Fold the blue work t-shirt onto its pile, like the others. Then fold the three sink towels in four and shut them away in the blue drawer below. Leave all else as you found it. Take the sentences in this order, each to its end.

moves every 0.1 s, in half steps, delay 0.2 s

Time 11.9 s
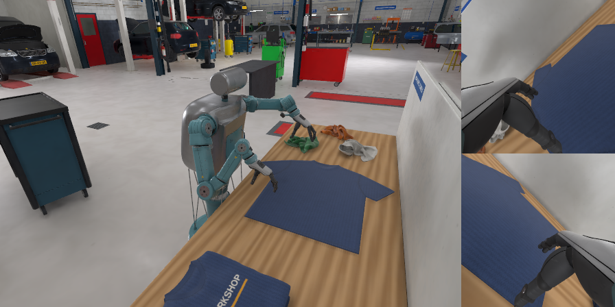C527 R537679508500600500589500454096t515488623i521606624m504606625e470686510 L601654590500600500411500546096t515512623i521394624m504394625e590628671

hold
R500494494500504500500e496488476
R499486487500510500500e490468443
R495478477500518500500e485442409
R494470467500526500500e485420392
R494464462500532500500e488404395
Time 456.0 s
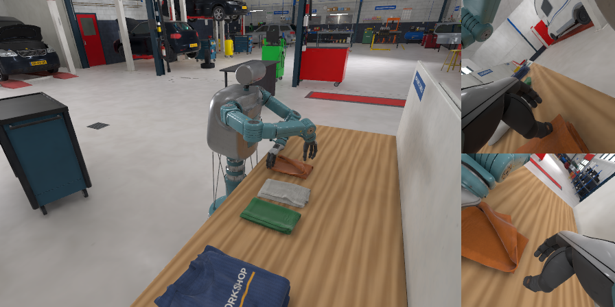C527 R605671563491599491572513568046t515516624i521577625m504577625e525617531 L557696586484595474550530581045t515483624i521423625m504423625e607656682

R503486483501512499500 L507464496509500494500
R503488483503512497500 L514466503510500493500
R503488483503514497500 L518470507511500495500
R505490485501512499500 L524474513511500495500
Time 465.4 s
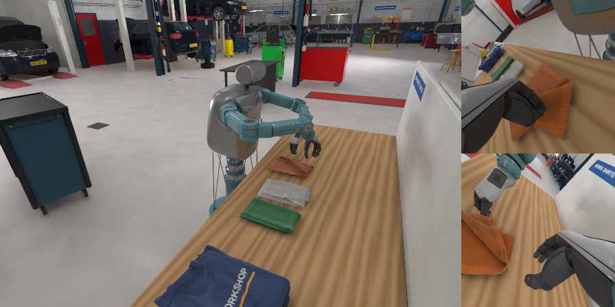C527 R607668564493600497588507548036t515522624i521573625m504572625e522616530 L601689620505600506561492579000t515455620i522444624m504444623e620639708

R500518569501520499500t500498500i501500500m500499500 L526470550499474504500t500507500i499494499
R499522568501520499500i500503500m500501500e528496512 L526474547501474501500i499498499m501496500
R499522568501518499500i500502500 L527476546503474500500t501500500i499500499
R496522568501518496500m500501500 L527478546503472500500t501499501
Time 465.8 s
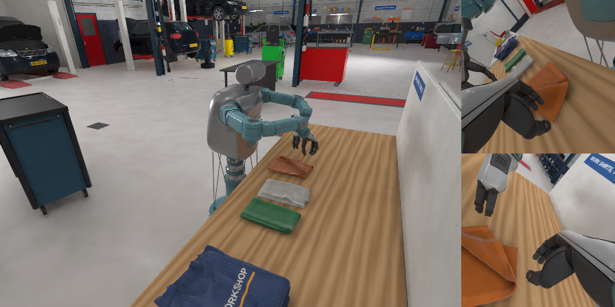C527 R607672579494600498594506535030t515525624i521570625m504570625e527616532 L606682631502600505544494590038t514480623i522427626m504428626e620635722

R496524568501518496500 L526478544503472500500e492476549
R495524569501518499500 L528478543504474499500i499501500
R495524569501518499500 L530478543506474500500
R493528568501518496500 L530482543504472501500
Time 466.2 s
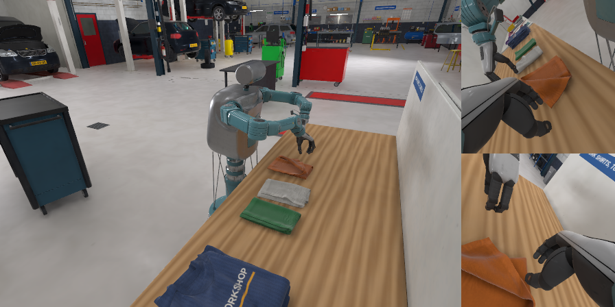C527 R607677593497600499597504523034t515523624i521571625m504571625e535618536 L612677641502600507525492597037t515479624i522427626m504428626e619631732

R492530566501518496500 L529482542503472500500
R489532563500518497500 L530484540504474499500
R489534561500518497500 L532486539504474499500
R489536555500518497500e540530542 L530488537503474500500
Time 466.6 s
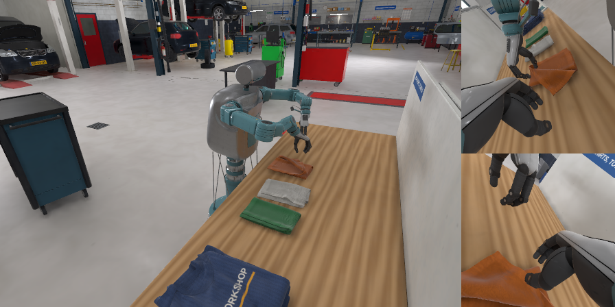C527 R605683607499600500600501510034t515523624i521571625m504571625e545624544 L618673650500599510505490599037t515479624i521428626m504428626e616628741

R485538548501514499500e533528537 L529492536503476500500
R485540539500508500500 L526494530504478499500
R488536528500506500500 L521496522503482500500
R493526518 L515496516503488500500
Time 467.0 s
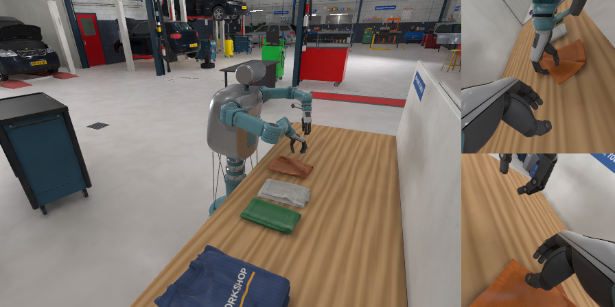C527 R602691619500600500600500498034t515523624i521571625m504571625e552631552 L625671658498599512487487598037t515479624i521428626m504428626e613626747

R496514510500502500500 L508500509501494499500
hold
R500500500
hold
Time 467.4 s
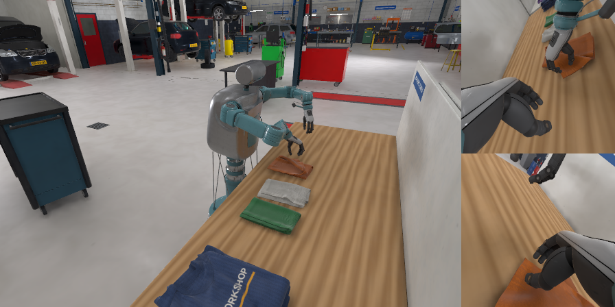C527 R601695622500600500600500496034t515523624i521571625m504571625e553634554 L627670661497599513479486597037t515479624i521428626m504428626e612626748

hold
hold
hold
R501500499
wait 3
R500510500
R497520500
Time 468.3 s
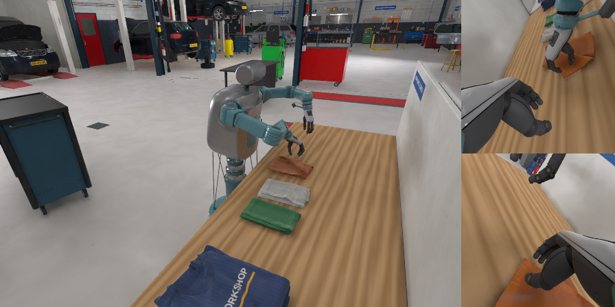C527 R601695622500600500600500496034t515523624i521571625m504571625e553634554 L627670661497599514479486597037t515479624i521428626m504428626e612626748

R497524500
R497524500
R499524501
R499522501
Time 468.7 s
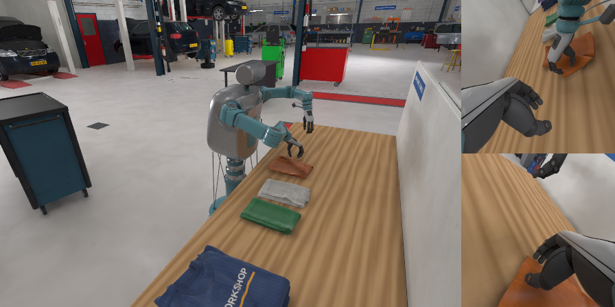C527 R601700622500600500600500496034t515523624i521571625m504571625e553637554 L627670661497599514479486597037t515479624i521428626m504428626e612626748

R500514500
hold
hold
hold
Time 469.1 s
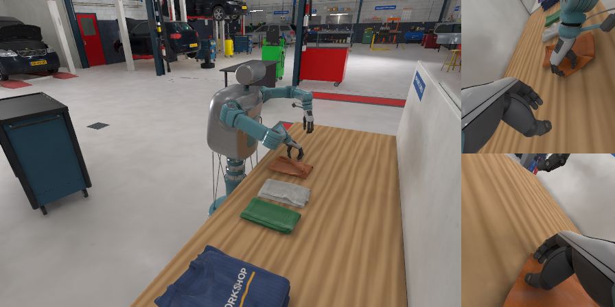C527 R601703622500600500600500496034t515523624i521571625m504571625e552639555 L627670661497599514479486597037t515479624i521428626m504428626e612626748

R499502499
R499506499
R499510499
R500512500
R500510500
hold
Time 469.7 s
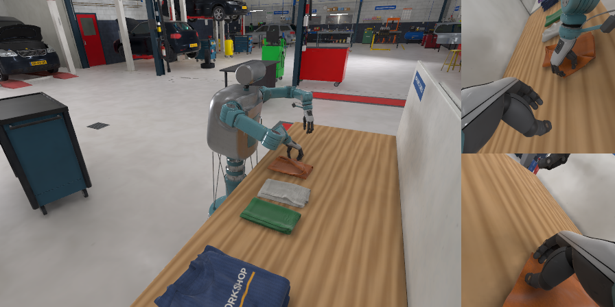C527 R600704622500600500600500496034t515523624i521571625m504571625e552640555 L627670661497599514479486597037t515479624i521428626m504428626e612626748

Rt500500501
R497506500i500501501
hold
R500506500
Rt500499500
hold
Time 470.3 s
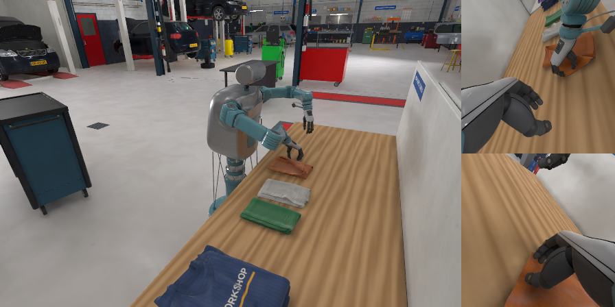C527 R600704622500600500600500496033t515523624i521571626m504571625e552640555 L627670661497599514479486597037t515479624i521428626m504428626e612626748

R499506499t500499500
Rm501501501
Rt500498500
Rt500502500i500496500m500498501
R497506500t500505500i500494500m500495500
R494506500i500493500m500494500
R494506500t500505500i500493500m500494500
R494506500t500505500i500493500m500495500
R494506500t500505500i500493500m500495500
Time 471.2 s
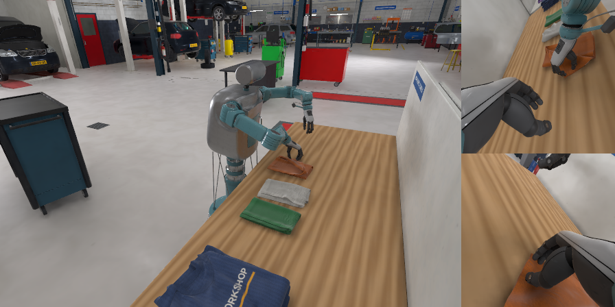C527 R600704622500600500600500496025t515526625i521566626m504567625e552640555 L627670661497599514479486597037t515479624i521428626m504428626e612626748

Rt500505500i500493500m500494500
R496506499t501505500i500492499m500495500
R493506498t501506500i500492499m500495500
Rt500506500i500493499m500495500
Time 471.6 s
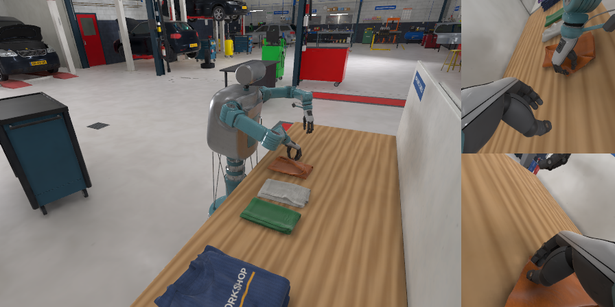C527 R599704622500600500600500496014t515530625i521558626m504560626e552640554 L627670661497599514479486597037t515479624i521428626m504428626e612626748

R494508500t500506500i500494500m500495500
R494508500t500507500i500494499m500495500
R493506498t500508499m500495499
Rt500502499i500497499m500494500
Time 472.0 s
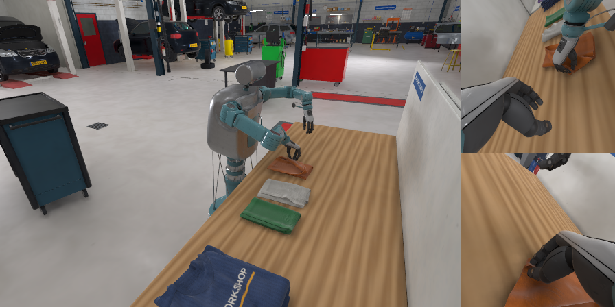C527 R598704622500600500600500496004t515534625i521552626m504555626e551640554 L627670661497599514479486597037t515479624i521428626m504428626e612626748

R493508498m500494500
Rm500494500
R496506499t502520494i498489496m500496497
Rt504534486i497481491m500493494
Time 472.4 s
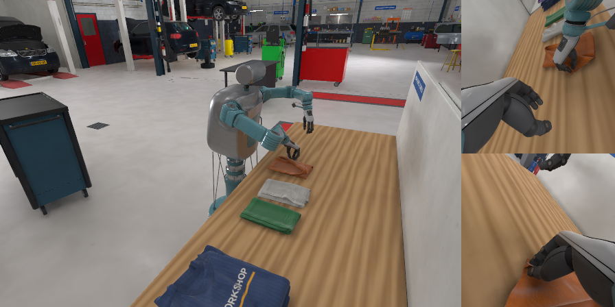C527 R598704622501600500600499496002t515534625i522550626m504550626e551641554 L627670661497599514479486597037t515479624i521428626m504428626e612626748

Rt506544478i497474486m501490492
R499506499
hold
hold
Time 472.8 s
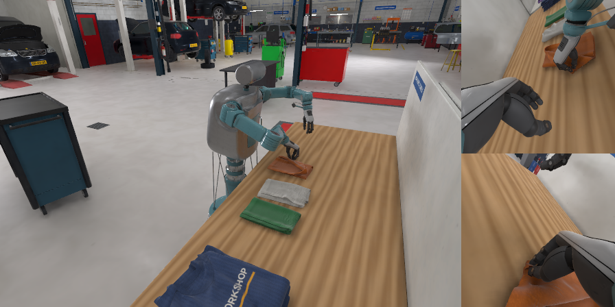C527 R597704622500600500600500496000t514536625i521550625m502549624e551641554 L627670661497599514479486597037t515479624i521428626m504428626e612626748

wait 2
Re486530500
Re469562502
Re460576505
Re459576512
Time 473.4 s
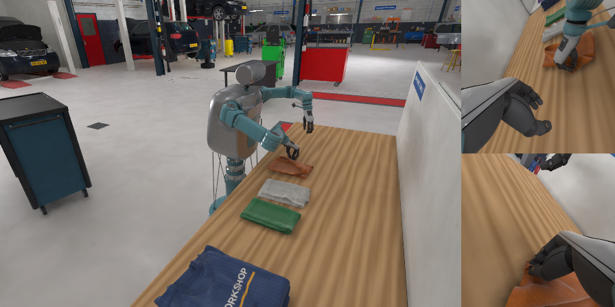C527 R597704622500600500600500496000t514537625i521550625m502549624e548646554 L627670661497599513479486597037t515479624i521428626m504428626e612626748

Re457576516
R499506499500502500500e457574522
Re457572528
Re456568535
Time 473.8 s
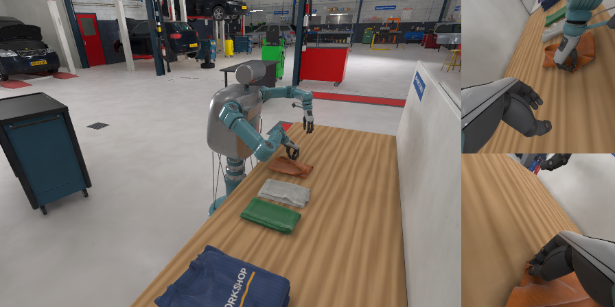C527 R597704622500600500600500496000t514537625i521550625m502549624e540662557 L627670661497599514479486597037t515479624i521428626m504428626e612626748

Re455566540
Re455562546
R499498499500498500500e467546540
R497480497499494501500e487518518
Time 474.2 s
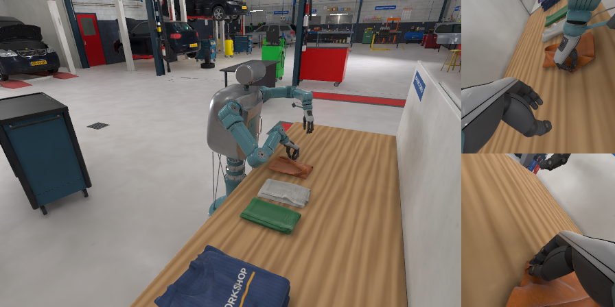C527 R597704622500600501600500495000t514537625i521550626m502549624e531675565 L627670661497599514479486597037t515479624i521428626m504428626e612626748

R494462494499490499500
R490446493500484497500
R482444487500478497500 L500500500
R476450481500474497500
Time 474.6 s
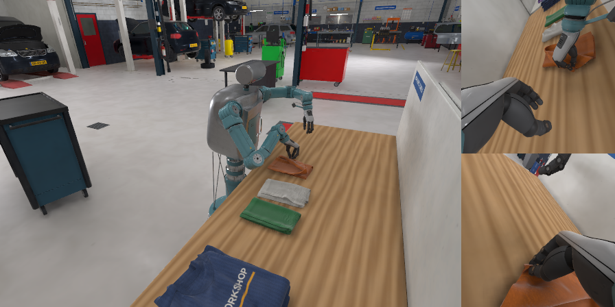C527 R596699621500600500600500501000t514537625i521550625m502549624e530676566 L627670661497599514479486597037t515479624i521428626m504428626e612626748

R472458477500472497500
R469466474500470497500
R468474473500472497500
R467482474501472496500
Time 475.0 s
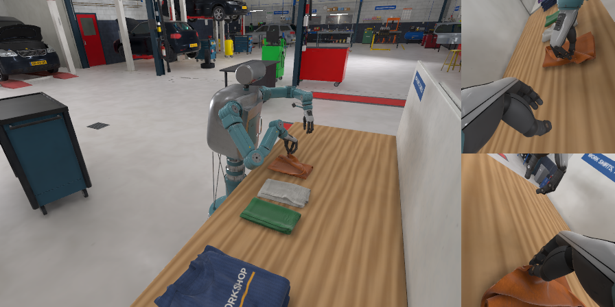C527 R591688617502600501598497520000t514537625i521550625m502549624e527671556 L627670661497599514479486597037t515479624i521428626m504428626e612626748

R465488475503472494500
R464492477503472494500
R464496477504474493500
R462498478506474494500
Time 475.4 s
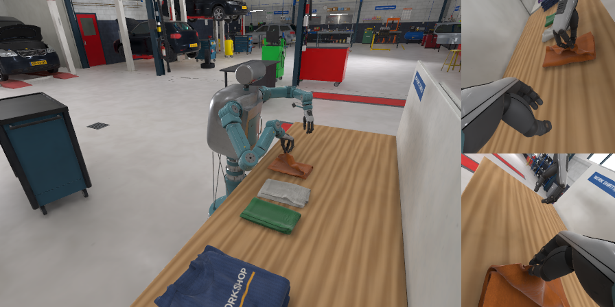C527 R584685612506600503591493540000t514537625i521550626m502549624e517666547 L627670661497599513479486597037t515479624i521428626m504428626e612626748

R462500478506472494500
R465504478504472493500
R466510480506474492500
R468518481509474492500
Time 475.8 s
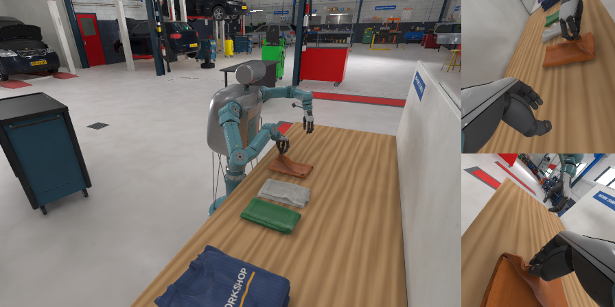C527 R576684608510599508581487557000t514538625i521550626m502549624e503660539 L627670661497599513479486597037t515479624i521428626m504428626e612626748

R468526481509474492500
R468530481507474493500
R469534482507476493500
R473540484510478493500
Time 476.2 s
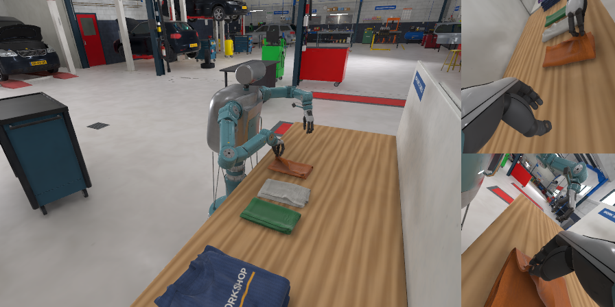C527 R569688604514598515568479570000t514538625i521550626m502549624e490652534 L627670661497599513479486597037t515479624i521428626m504428626e612626748

R479540487510482493500
R485534490509486494500
R489524494504490496500
hold
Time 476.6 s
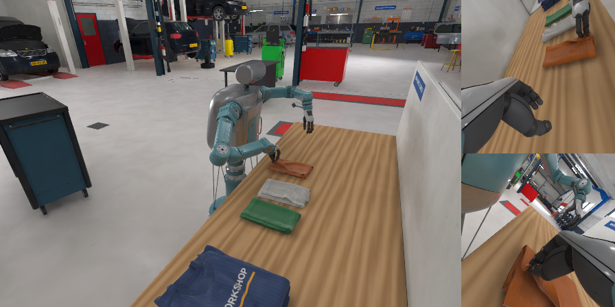C527 R564696601516596524556471578000t514538625i521550625m502549624e483649533 L627670661497599514479486597037t515479624i521428626m504428626e612626748

hold
hold
R499500499t506536481i497476487m503492495
R499498496t503519491i499492495m502501498
R499498496t501495499i500513501m502516501
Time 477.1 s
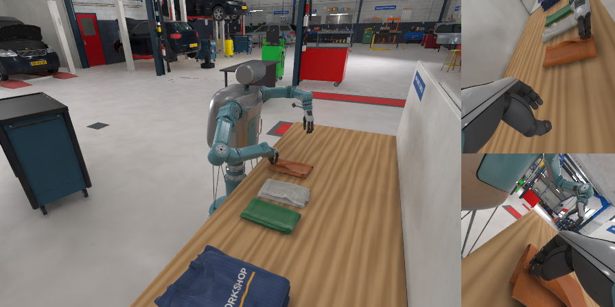C527 R563698601517595526553469579000t514538625i521550625m502549624e483649533 L627670661497599514479486597037t515479624i521428626m504428626e612626748

R499498496t500484500i499519501m501517501
Rt501481500i499521499m501519501
Ri499514499
Rt500494500i500505499m500505500
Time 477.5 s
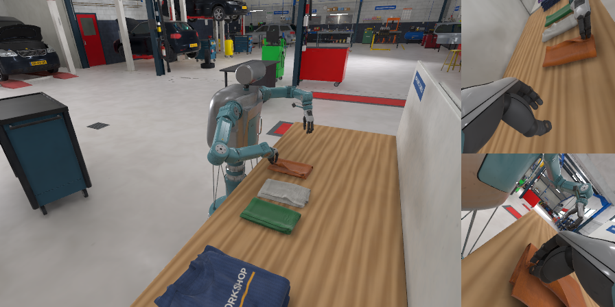C527 R563698600517595526553469579017t515532624i521563626m504564625e482648533 L627670661497599514479486597037t515479624i521428626m504428626e612626748

Rt500500501
hold
Rt500501500i500499500
hold
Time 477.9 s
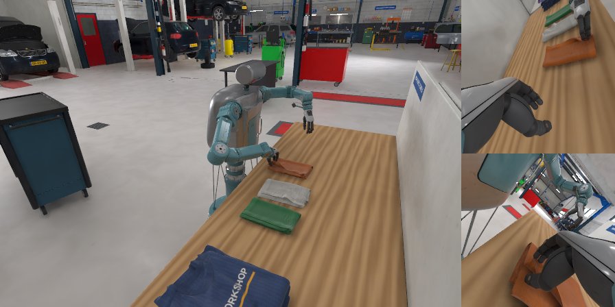C527 R563698600517595526553469579035t515522624i521572625m504571625e482648533 L627670661497599514479486597037t515479624i521428626m504428626e612626748

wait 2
R496492493494500503500t500494500i500506500m500506500
R493484487490500507500
R497476491484500510500
R503470500481502512500
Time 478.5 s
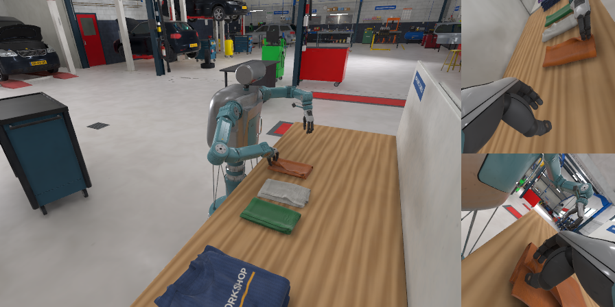C527 R562697599515596523553472580038t515520624i521574625m504574625e483646532 L627670661497599514479486597037t515479624i521428626m504428626e612626748

R507466504479504515500
R507470504479504515500t500499500
R508480506479504515500
R511488506479502515500
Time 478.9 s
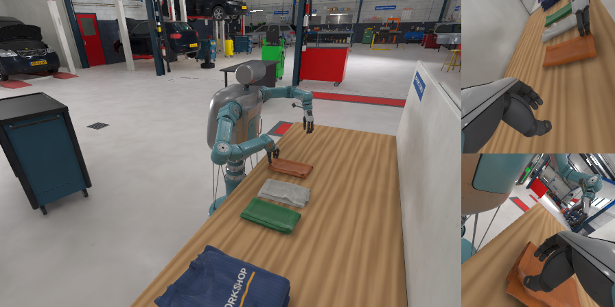C527 R562690598506599509557489582045t515517624i521577625m504577625e490648532 L627670661497599514479486597037t515479624i521428626m504428626e612626748

R514492509479500515500
R514496509479500515500
R515498510480500514500
R515498510481500512500
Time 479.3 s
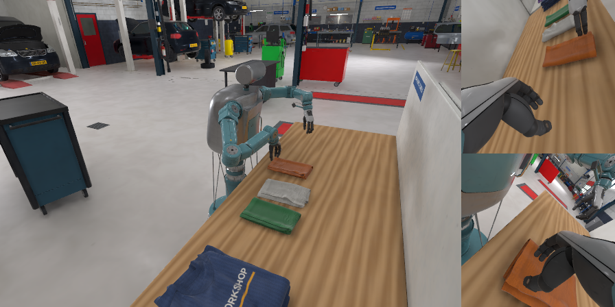C527 R564688599495600494558508581046t515516624i521577625m504577625e505652534 L627670661497599514479486597037t515479624i521428626m504428626e612626748

R511498509484500510500
R508500506490500507500
R504500504
hold
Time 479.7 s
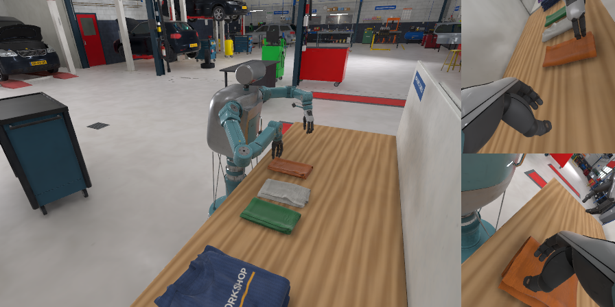C527 R567688600487597481557523579046t515516624i521577625m504577625e516654538 L627670661497599514479486597037t515479624i521428626m504428626e612626748

R500500500500500500500
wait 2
R504496496501506499500t500498500i500502500m500502500 L499500499500494500500t500505500i500495500m500495500
R510490493503514497500 L497502494497490500500t500507500i500493500m500493500
R516484488504522496500 L494502491494486497500
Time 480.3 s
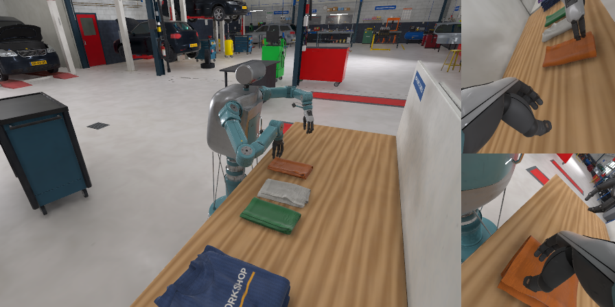C527 R567688600486597480557524579046t515516624i521577625m504577625e517654538 L627670661497599514478486597037t515479624i521427626m504427626e612626748

R520482483504528493500 L493504490494482494500
R523480483506532492500 L493504490494478494500
R521480485506532492500 L492504489493478496500
R521480485506532492500 L493504490493480496500
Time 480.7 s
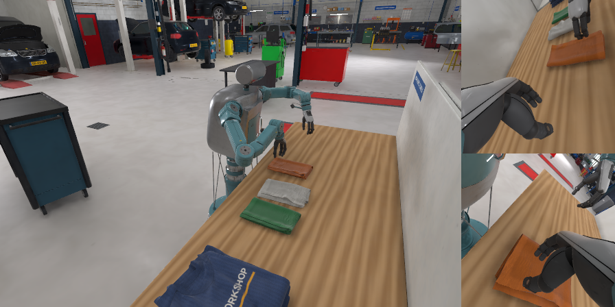C527 R571684598487598486571519568049t515515624i521579625m504579625e515653536 L626671659498599510467490594050t515486624i521421626m504421626e612626749

R521484485504532493500 L493504490496480496500
R521486485506532494500 L492504489496478496500
R520488486506532492500 L493504487493478496500e504502493
R520490486504532490500e494498497 L495504489493480496500
